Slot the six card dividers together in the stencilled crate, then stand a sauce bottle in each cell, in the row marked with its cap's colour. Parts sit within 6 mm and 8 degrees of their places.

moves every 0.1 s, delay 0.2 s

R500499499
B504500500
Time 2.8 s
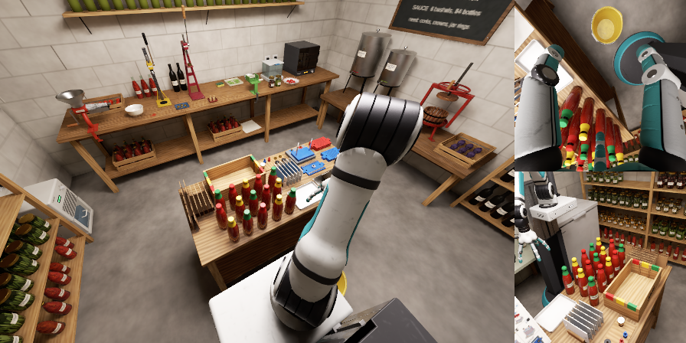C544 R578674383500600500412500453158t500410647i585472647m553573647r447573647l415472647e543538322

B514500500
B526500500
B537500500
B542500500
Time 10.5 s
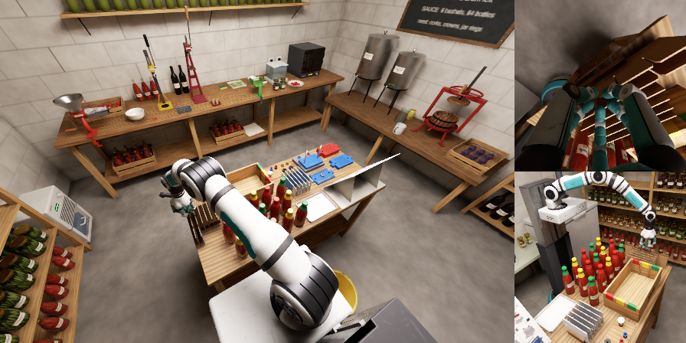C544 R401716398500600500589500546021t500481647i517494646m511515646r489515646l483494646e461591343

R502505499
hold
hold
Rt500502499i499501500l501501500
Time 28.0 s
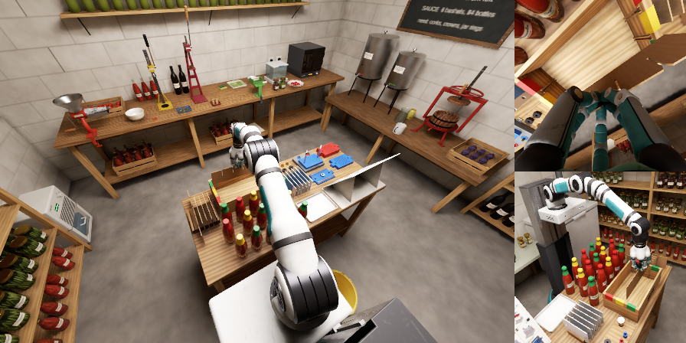C544 R469690459492600500455497589010t500490644i511497647m508512647r493512647l489497647e500591367

R504503501
R504502500
R501503499
R499505498501500498500
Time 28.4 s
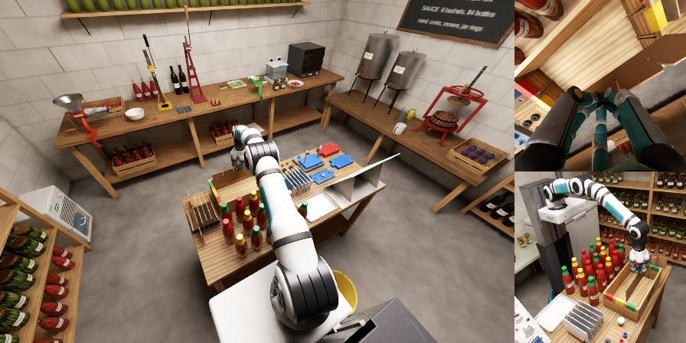C544 R470694460492600499455497589010t500490644i511497647m508512647r493512647l489497647e500594368

R497506497502500497500
R497508497502500497500
R498508498l504503497
R499507498501500499500
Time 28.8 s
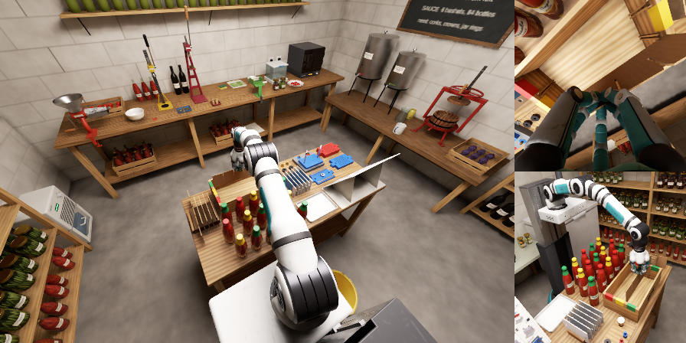C544 R469696459495600501455497589010t500490644i511497647m508512647r493512647l489497647e499595368

R500505499
hold
hold
Rl504503498
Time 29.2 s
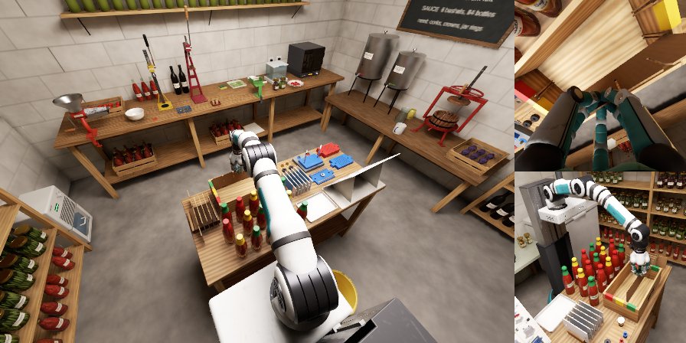C544 R469700459496600502455497589010t500490644i511497647m508512647r493512647l489497646e498596368

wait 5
Ri495503497
hold
hold
R501508498l505503497
R501519498
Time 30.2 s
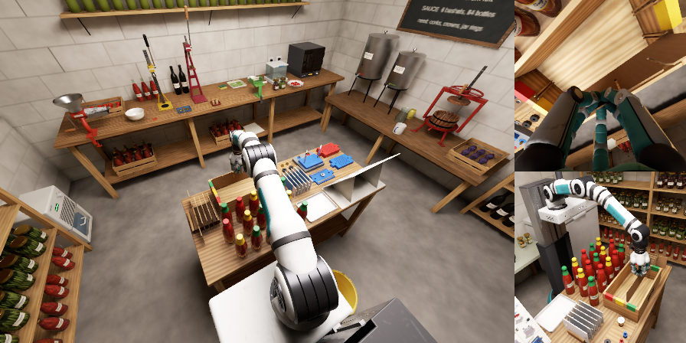C544 R469700459496600502455497589010t500490644i511497647m508512647r493512647l489497647e498596368

R501530499
R500534500
R501534499
R501528499
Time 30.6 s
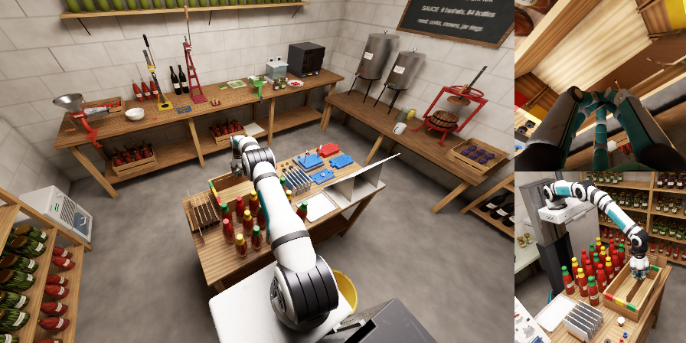C544 R469711459496600502455497589010t500490644i511497647m508512647r493512647l489497647e498605369

R501519499
R501511498
R501504498
hold
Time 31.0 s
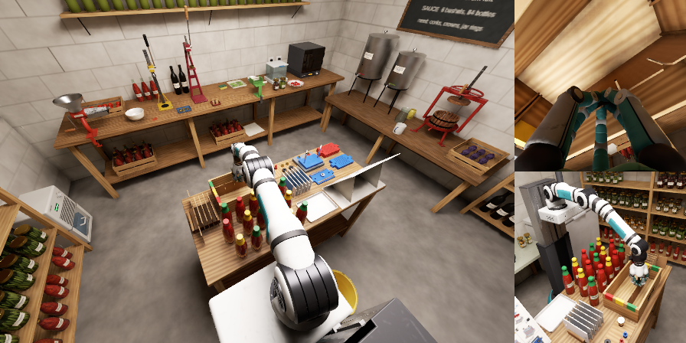C544 R469720459496600502455497589010t500490644i511497647m508512647r493512647l489497647e497612370

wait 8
Ri496503497
Rt500498500i500502498m499498498r500497498l501501498
Rt500491501i506500500m502501499r497501499l494499500
Rt500488501i510499500m503503500r495503500l491498500
R501499499i510498501m503503500r495503500l491498501
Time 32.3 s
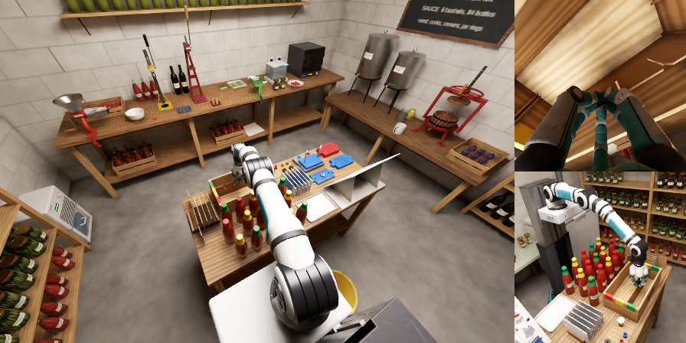C544 R469721459496600502455496589011t500489644i511497646m508513647r493513647l489497646e497612370

Rm503502501r495502501
Rt500499500i503499500m502501500r498501500l497499500
R500496499t500501501i500499500m501500500l500499500
R500491499t500499501i498500500m499499500r501499500l502500500
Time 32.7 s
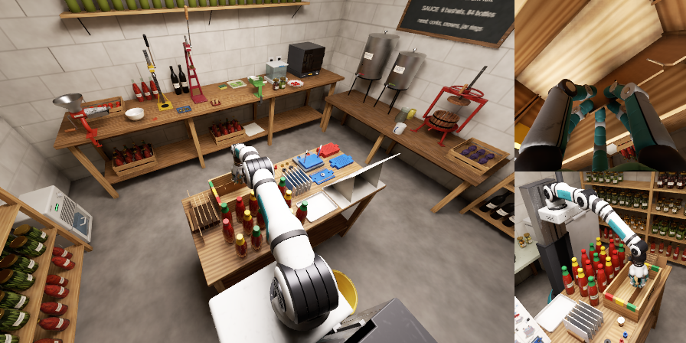C544 R469721459496600502455497589025t500478645i521495647m511516647r488516647l480495647e497613370

R500483499t500502501i497500500
R501475499t500500499i497500498m498497498r502497498l503501498
R500467497500501500500t500505497i492502496m495493496r506493496l508502496
R497464496500503500500t500502500i499500500m500501500r501500500l500499500
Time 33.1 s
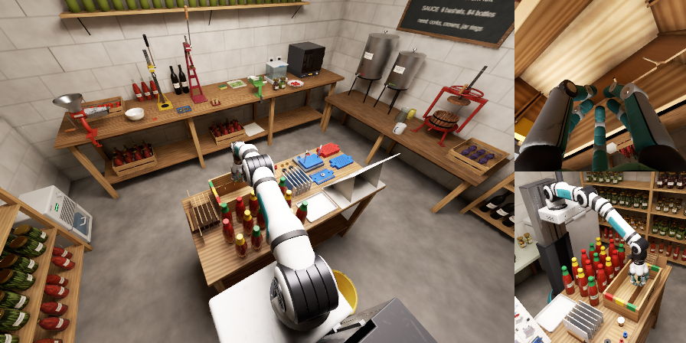C544 R468716459496600502455496589023t500478647i519495647m511515647r488515647l482495647e497610370

R492473491500506500500t500502500i498500500m499499500r501499500l502500500
R487486486499510500500t500504498i494501497m497496497r503496497l506502497
R481495480499514500500t500509496i487504493m492489493r507490493l513504493
R476498476499517500500t500498502i503499502m502503502r498503502l497499502
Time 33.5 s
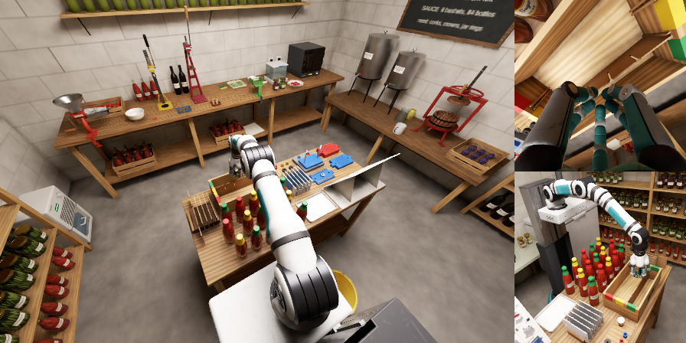C544 R465704456496600502463497593015t500482645i515495645m508512645r492512645l486495645e496596367

R474498474499518500500t500498501i501500501m501501501r499501501l499500501
R474498474499519500500t500496503i508498504m505506504r496506504l492498504
R475499474499519500500m503504502
R475499474500519500500i504499502
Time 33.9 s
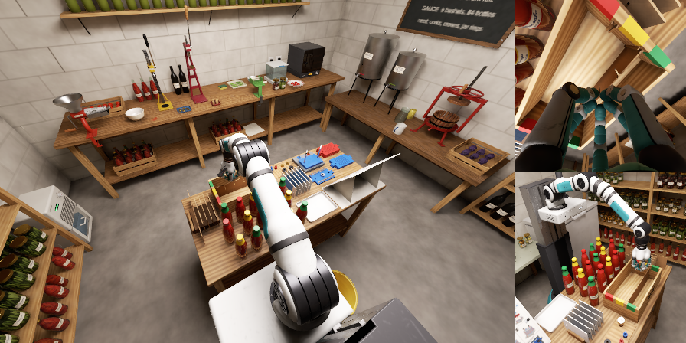C544 R456704447497600502485498599014t500482645i513495645m508511645r492511645l487496645e492591364

R475499474500520500500
R474499474499520500500
R474500474499519500500
R474499475499519500500
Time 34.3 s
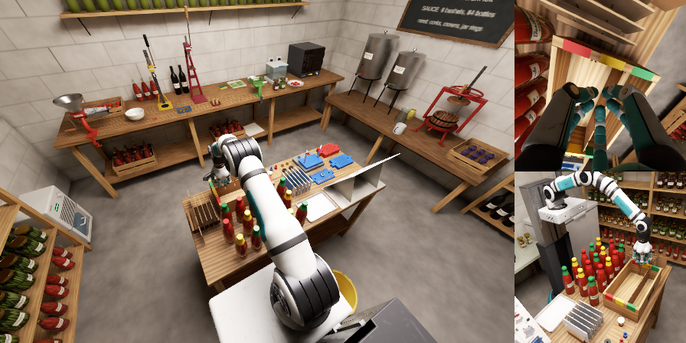C544 R444704436498600502514498599020t500481647i517494647m511515646r490515647l483494647e486585360

R475498475499519500500
R475499474499519500500
R475500474499519500500
R475501475500519500500
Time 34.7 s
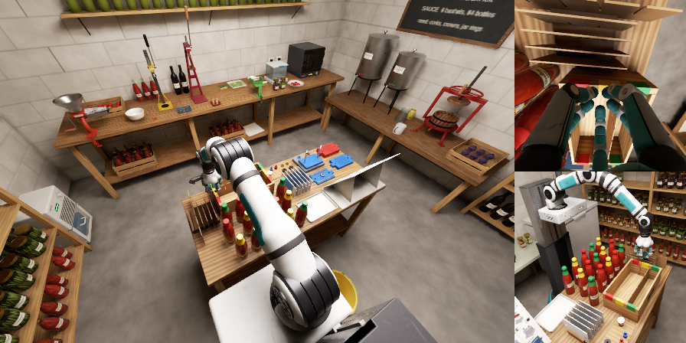C544 R432704424499600501544499590021t500481647i517494647m511515647r489515647l483494647e478582354

R475503475500519500500
R475504474499519500500
R475505474499520501500
R475505475499520501500
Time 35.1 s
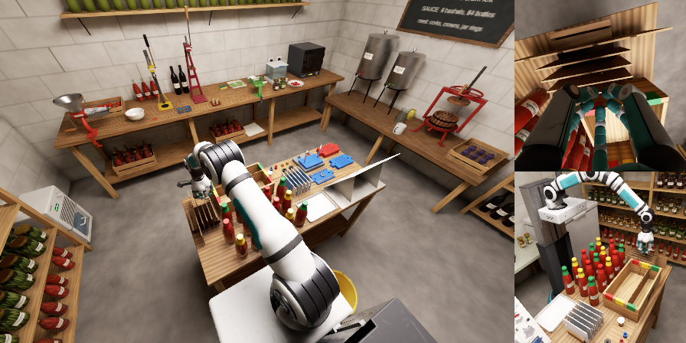C544 R420706414500600501568499574021t500481647i517494647m511515647r489515647l483494647e472582349

R476505476499518500500
R478506478500517500500
R483509482500513500500
R489510487500509500500
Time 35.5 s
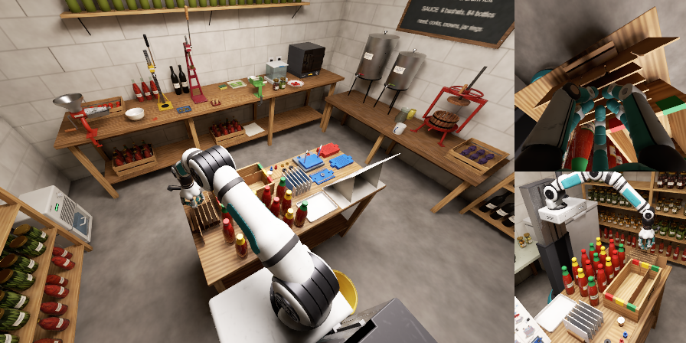C544 R409708404500600500585500553021t500481647i517494647m511515647r489515647l483494647e466583345

R496506494
hold
hold
hold
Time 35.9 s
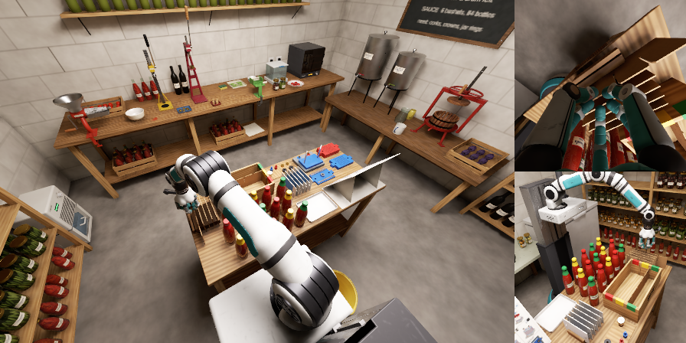C544 R406711400500600500589499545021t500481647i517494647m511515647r489515647l483494647e464585344

hold
R501500499
R502508500
R503516501500501501500
R504519501
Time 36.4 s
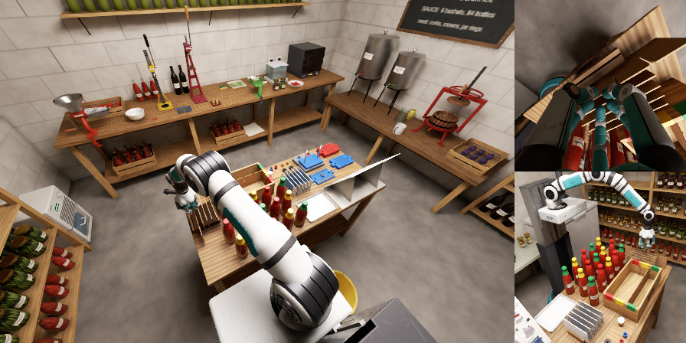C544 R406712400500600500589500546021t500481647i517494647m511515647r489515647l483494647e464586344

R502515501
R502511500500500500500
R501507499
hold
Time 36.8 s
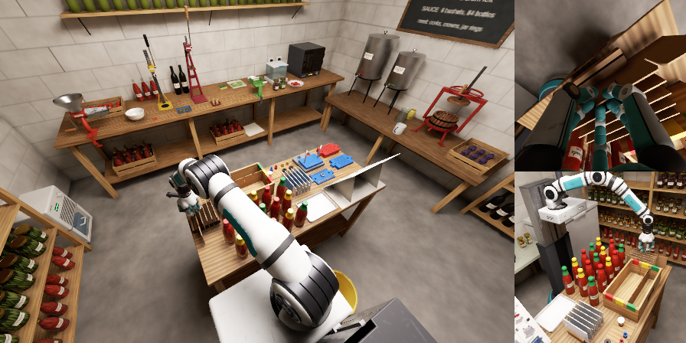C544 R407719401500600500589500545021t500481647i517494647m511515647r489515647l483494647e463590345

R501500500
Rt500502500i498501500m499499500r501498500l502501500
Rt500505500i495502500m497496500r503496500l505502500
Rt500505500r503496500
Rt500505500i495502500m497496500r503495500l505502500
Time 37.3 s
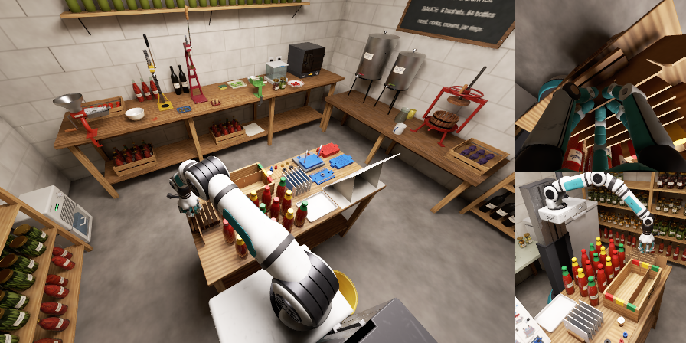C544 R407721401500600500589500545020t500482647i517494647m511515646r489514647l483494647e463592346

Rt500505500i494502500m499499500r500499500l506502500
Rt500505500i494502499r500500499l506502499
R502499499t500506500i493503499m500500499l507503499
Rt500506499i491503501l509503501
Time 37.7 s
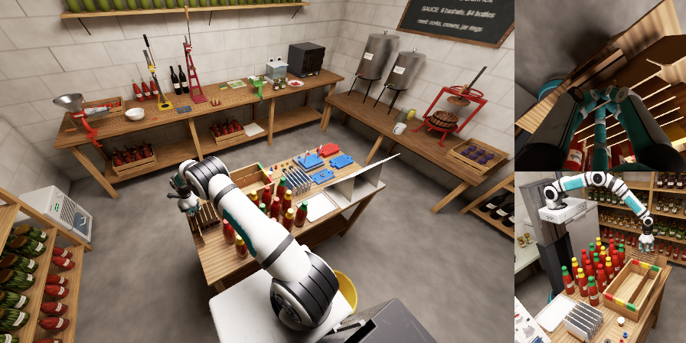C544 R407721401500600500589500545012t500488647i513495648m509512647r491512648l487495648e463592346

Rt500503498i491503500m498497498r502497498l509503500
Rt500504497i492502494m496493497r504493497l508502494
hold
Rt500505497
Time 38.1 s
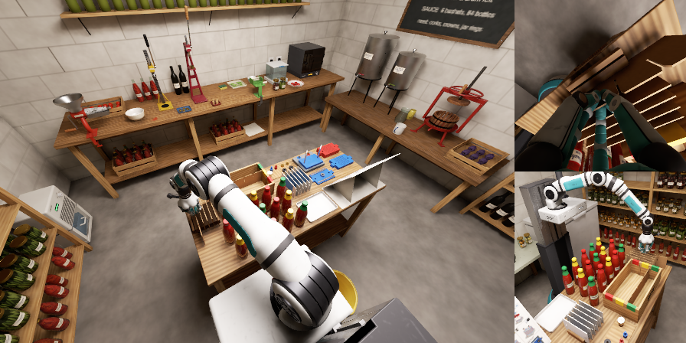C544 R407721401500600500589500545012t500490648i510497652m509514647r491514647l490497651e463592346

hold
hold
Ri494502496l506502496
hold
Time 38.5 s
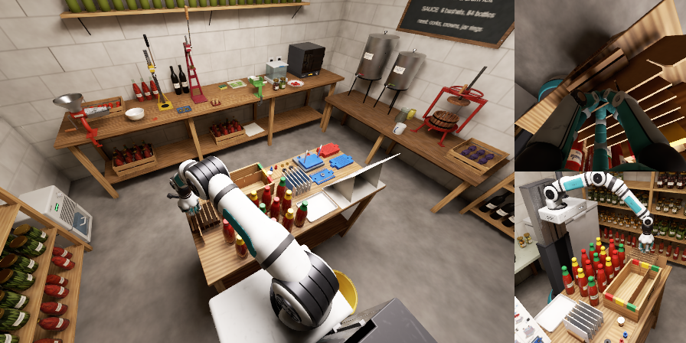C544 R407721401500600500589500545009t500491647i510497648m508512647r492512647l490497648e463592346

Rt500503498i494503496l506503496
hold
Ri495503496l505503496
hold
R502498500
Rt500503498
Rl505503497
R501495500
R501486500i495503497
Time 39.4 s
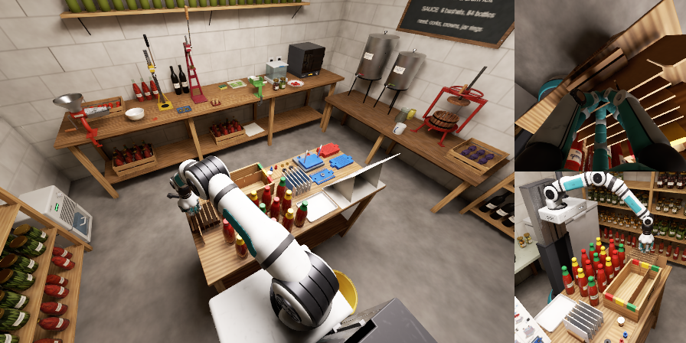C544 R407721401500600500589500545009t500490646i510497648m508512647r493512647l490497647e463592346

R501473499
R502460499
R503451500500499500500i496504497l504504497
R504447501500498500500
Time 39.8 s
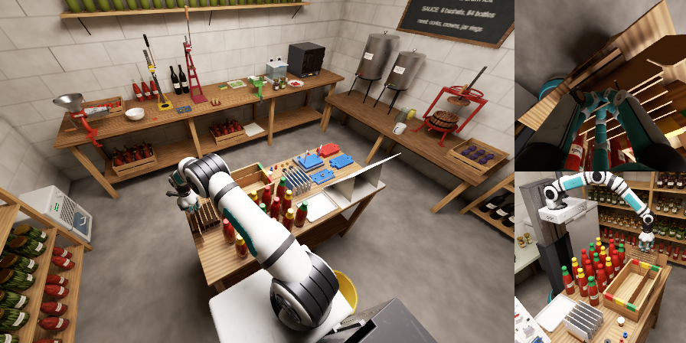C544 R407715401500600500589500545009t500490646i510497648m508512647r493512647l490497647e464588345

R508447504499496500500
R514449508499491499500t500502498
R520451512500487499500
R523452513500486500500
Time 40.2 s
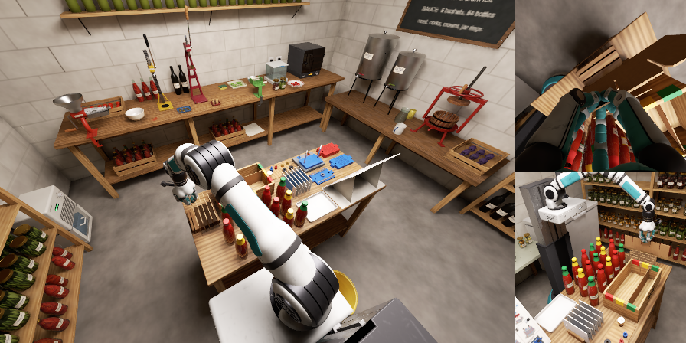C544 R408694402499600500588500548009t500490646i510497648m508512647r493512647l490497647e469574341

R524454514500485500500
R523458513500485500500
R523466514500486500500
R524477514500485500500
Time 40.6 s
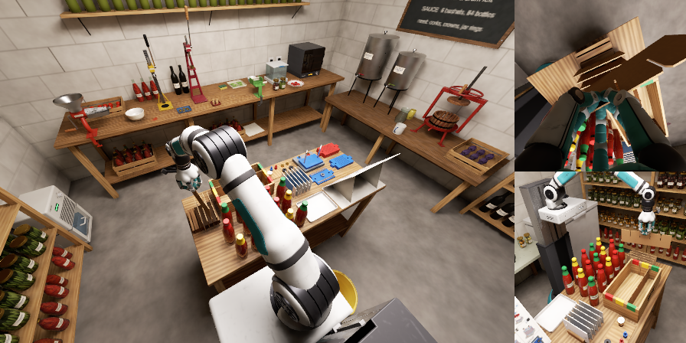C544 R418672408500600500574500567010t500490645i510497647m508512647r493512647l490497647e478561339

R526488515500484499500
R527496516500483499500
R528499517500482500500l503504497
R529499517500482500500i497504497
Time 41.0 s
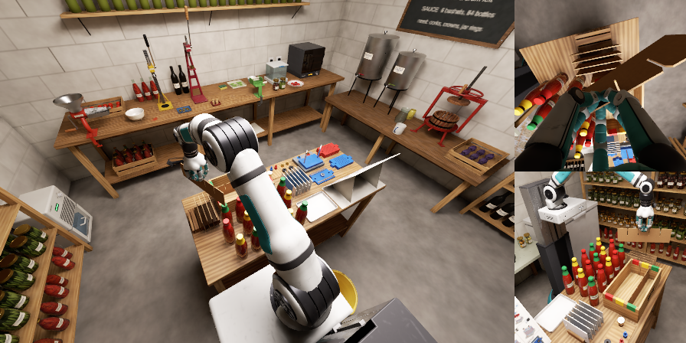C544 R428664414500600500557500582010t500490645i510497647m508512647r493512647l490497647e484558340

R529499516500482500500
R528501516500482500500
R528504517500482500500
R529508517500481500500
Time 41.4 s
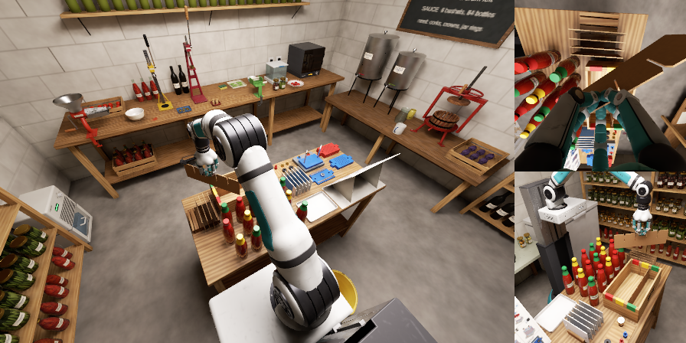C544 R438664421500600500537500593010t500490645i510497647m508512647r493512647l489497647e488558342

R529512517500481500500
R529516517500482500500
R528518517500482500500
R528519517501482500500
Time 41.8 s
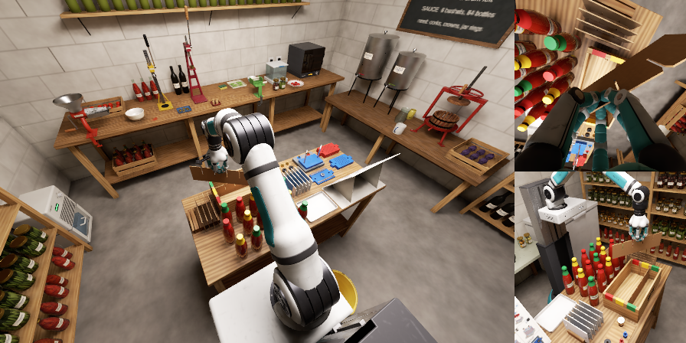C544 R450667428500600500510500600009t500490645i510497647m508512647r493512647l489497647e492560347

R529519516501482499500l503504498
R529519516500482499500
R527518516500482500500t500502499
R526518516500483500500
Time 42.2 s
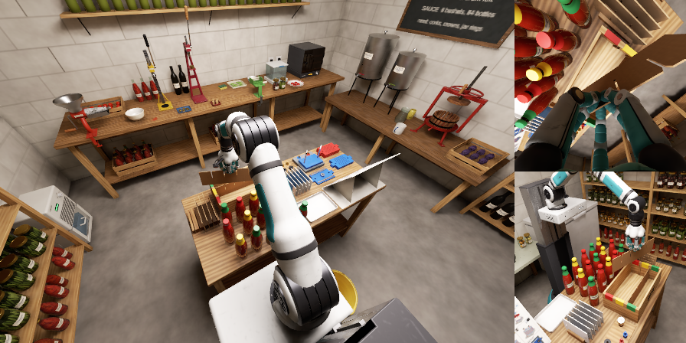C544 R463677436500600500480500598010t500490645i510497647m508512647r493512647l489497647e497566354

R523515513501485500500
R518511509501489500500
R511506505500493500500
R505502502500497500500
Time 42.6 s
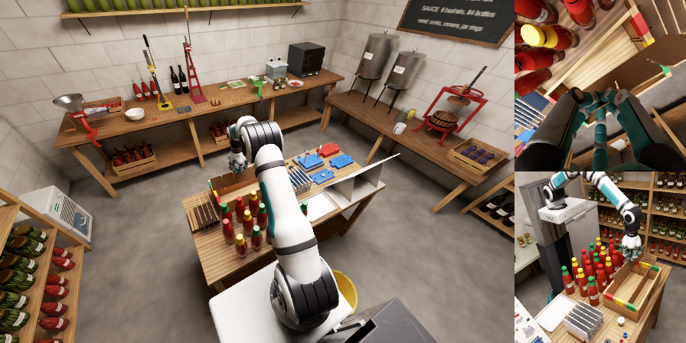C544 R473684443500600500458500591010t500490645i510497647m508512647r493512647l489497647e500571358

hold
hold
hold
hold
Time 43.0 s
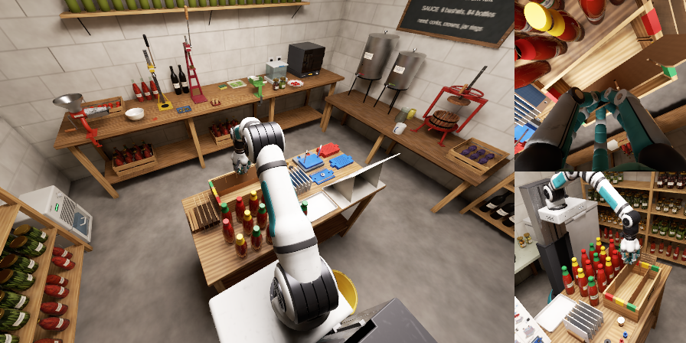C544 R475686444500600500454500589010t500490645i510497647m508512647r493512647l489497647e501572359

hold
R500499499
hold
hold
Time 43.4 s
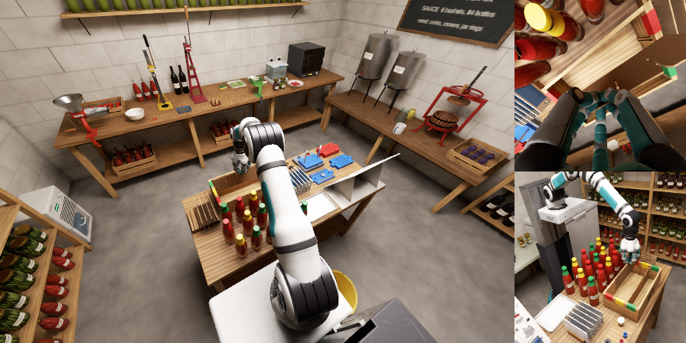C544 R475685444500600500454500589010t500490645i510497647m508512647r493512647l489497647e500572359

Ri497505498
hold
hold
hold
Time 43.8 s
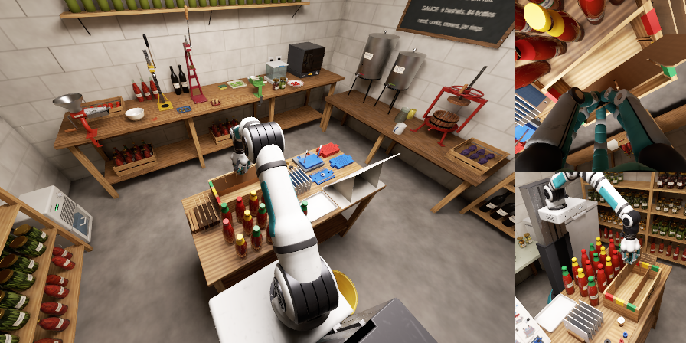C544 R475686444500600500454500589010t500490645i511497647m508512647r493512647l489497647e500572359

hold
Rl503505498
hold
hold
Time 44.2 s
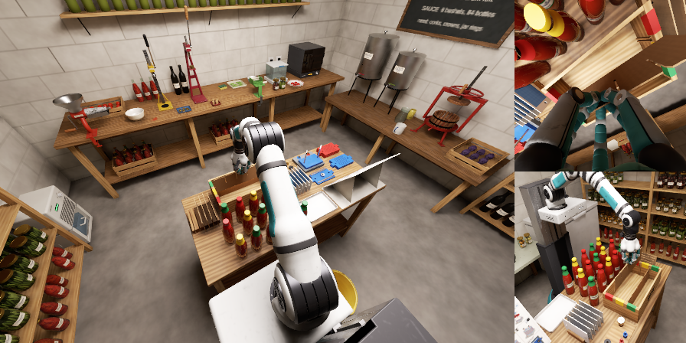C544 R475686444500600500454500589010t500490645i510497647m508512647r493512647l489497647e500572359

hold
R503504499501499503500
R505508499502499506500
R506510500502500506500
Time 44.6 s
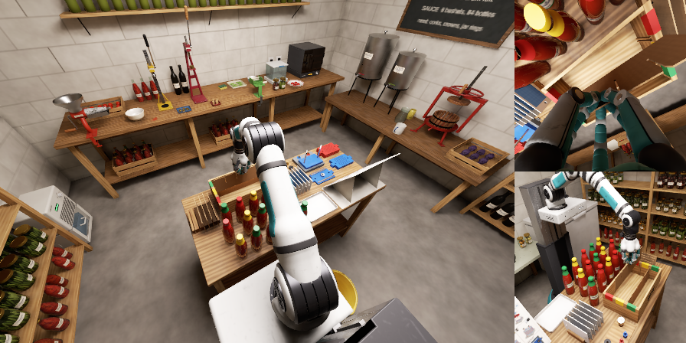C544 R475686444500600500454500589010t500490645i510497647m508512647r493512647l489497647e501572359

R505510501500500504500
R503511500
R502511499
R503508500
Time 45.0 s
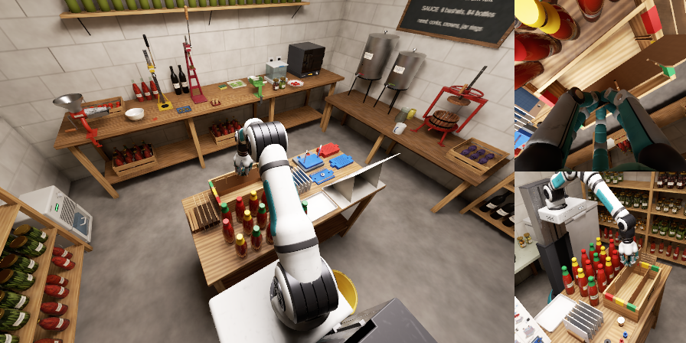C544 R476690444493600501453496588010t500490645i510497647m508512647r493512647l489497647e503572360

R505504501
R504502501
R501503500
R499505498501500498500
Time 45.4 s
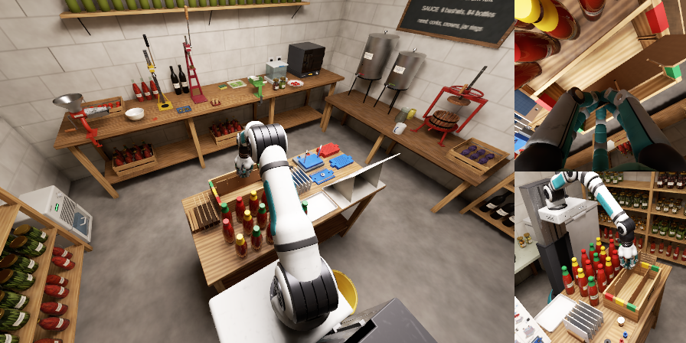C544 R477694445493600501453496588010t500490645i510497647m508512647r493512647l489497647e503575361

R498506497502500497500
R497508497502500497500
R498508498501500498500
R499508498
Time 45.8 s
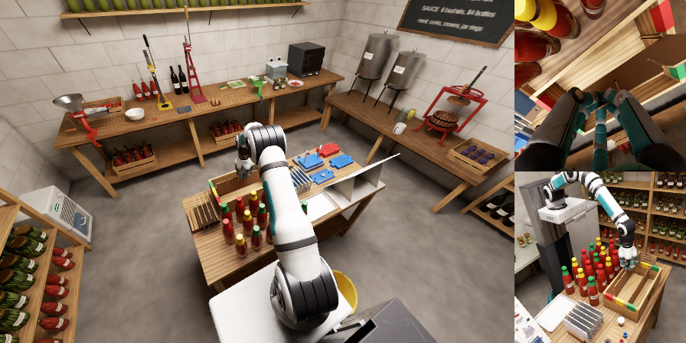C544 R477696444495600502453496588010t500490645i510497647m508512647r493512647l489497647e502576361

R499505499
R500502499i498504497
R501500499
hold
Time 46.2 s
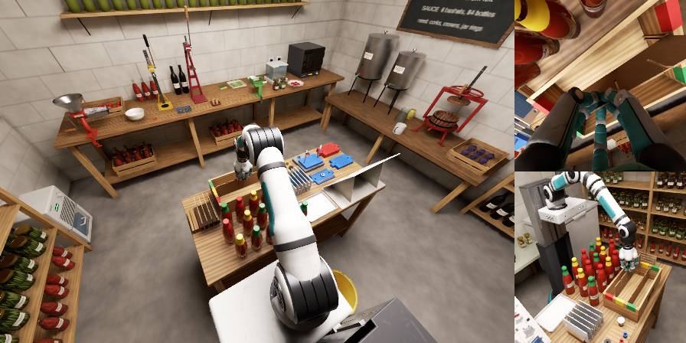C544 R476699444497600503453496588010t500490645i510497647m508512647r493512647l489497647e501577362

hold
hold
hold
hold
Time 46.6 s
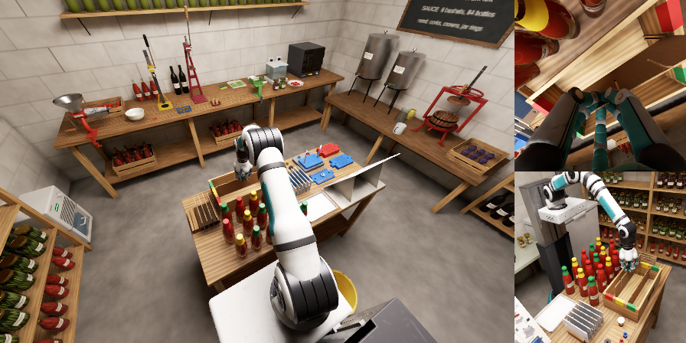C544 R476700444497600503453496588010t500490645i511497647m508512647r493512647l489497647e501578362

Rl502505498
Rt500501499
Ri497504498
hold
R500502499t500502499
R500511499
R501521499
R501531499
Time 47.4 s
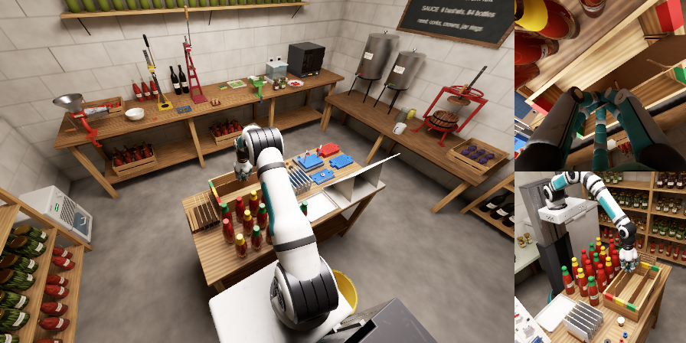C544 R476701444497600503453496588010t500490645i511497647m508512647r493512647l489497647e501578362

R501535499
R501533499
R501525499501500500500
R501516499
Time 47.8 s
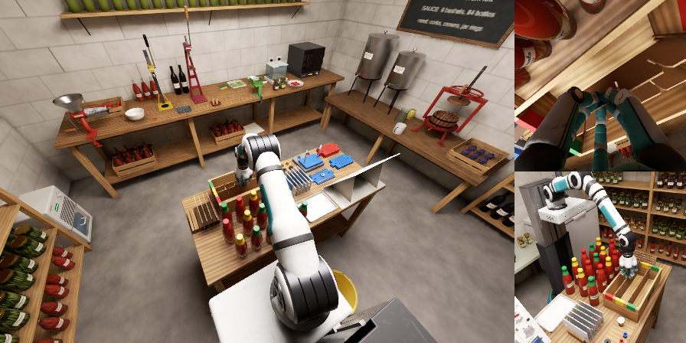C544 R476716444497600503453496588010t500490645i511497647m508512647r493512647l489497647e500588366

R500509499l503504497
Ri497504498
hold
hold
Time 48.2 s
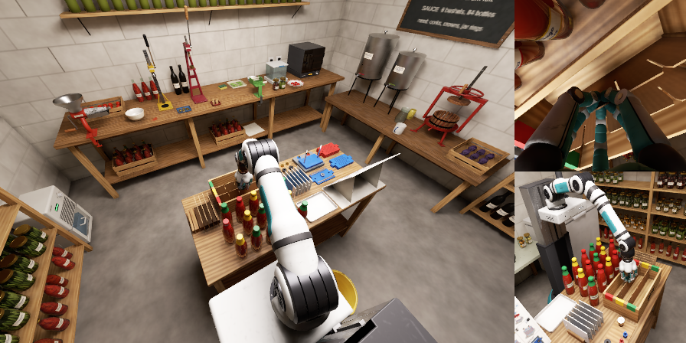C544 R476721444497600503453496588010t500490645i511497647m508512647r493512647l489497647e499591367

R501499499
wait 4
Ri496504498
Rl503504498
Rt500501499i498503498m498495497r502495497l501504498
Rt500496500i503502499m500498498r500499498l496502499
Rt500490501i509500500m503502499r497502499l490500500
Rt500489501i511499500m504503500r496503500l489499501
Rt500492501i510498500m504503500r496503500l490499501
